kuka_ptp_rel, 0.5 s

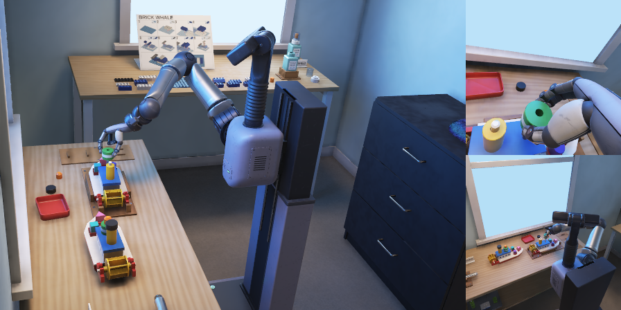R joints 148 49 42 126 70 60 -53, 505 -126 154, 32 36 -88, 77 -64 2, 31, tips 13 17 104, 20 59 105, 5 61 105, -8 36 47. Torso joints 624. Base. Camera 757 1561 1063, -34 -82 -46, -94 33 11

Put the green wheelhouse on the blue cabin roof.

PTP_REL {A1 -0.67, A2 -1.39, A3 -0.08, A4 0.13, A5 -0.68, A6 0.72, A7 1.45}
GRIP(16.0)
SET_thumb({thumb_x -1.0, thumb_y 0.4, thumb_z 0.0})
